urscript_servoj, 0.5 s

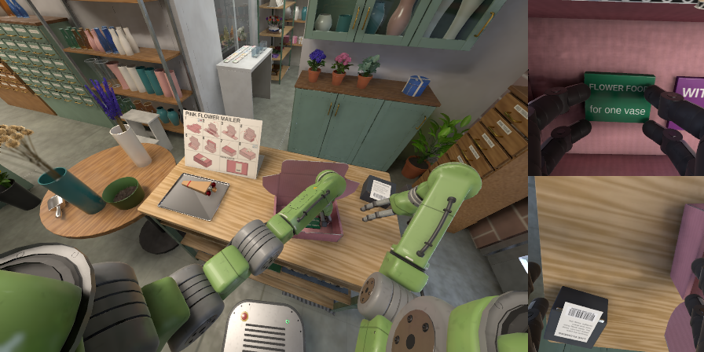R joints 32 -24 88 61 74 -157 -51, 441 -394 174, 18 0 -98, 0 100 0, 126, tips 19 -74 147, 18 74 146, -18 74 147, -18 -74 146. L joints -43 23 48 22 38 -114 -9, 479 -175 29, 0 0 -100, 0 100 0, 46, tips 18 32 146, 18 -30 146, -18 -31 146, -18 34 146. Torso joints 747. Base. Camera 110 5 730, 65 6 -76, 9 -100 0
servoj([0.5556, -0.4166, 1.5330, 1.0629, 1.2906, -2.7393, -0.8878]) # right
rq_move(0) # right
set_thumb([0.019, -0.074, 0.147]) # right
set_index([0.018, 0.074, 0.146]) # right
set_middle([-0.018, 0.074, 0.147]) # right
set_ring([-0.018, -0.074, 0.146]) # right
servoj([-0.7523, 0.4042, 0.8412, 0.3866, 0.6562, -1.9948, -0.1594]) # left
rq_move(162) # left
set_thumb([0.018, 0.032, 0.146]) # left
set_index([0.018, -0.030, 0.146]) # left
set_middle([-0.018, -0.031, 0.146]) # left
set_ring([-0.018, 0.034, 0.146]) # left
set_torso([0.747])
set_base([0.000, 0.000, 0.0000])

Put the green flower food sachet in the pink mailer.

servoj([0.5554, -0.4169, 1.5446, 1.0533, 1.2961, -2.7453, -0.8820]) # right
set_index([0.018, 0.074, 0.147]) # right
set_middle([-0.018, 0.074, 0.146]) # right
set_ring([-0.018, -0.073, 0.147]) # right
servoj([-0.7516, 0.4056, 0.8311, 0.3985, 0.6559, -1.9948, -0.1599]) # left
rq_move(192) # left
set_thumb([0.018, 0.029, 0.145]) # left
set_index([0.018, -0.025, 0.145]) # left
set_middle([-0.018, -0.025, 0.145]) # left
set_ring([-0.018, 0.026, 0.145]) # left
set_torso([0.744])
set_base([0.000, 0.000, 0.0001])
